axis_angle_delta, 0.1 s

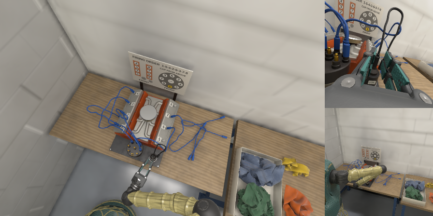R 617 -341 200, 90 -44 0, -44 -90 -1, 23. Base. Camera 527 -365 1303, 40 -3 -91, 7 -100 6

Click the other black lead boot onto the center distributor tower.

position: -3.0 -0.1 0.0; rotation: 0.11 0.14 0.98 8.7
base: 0.0 0.0 0.0
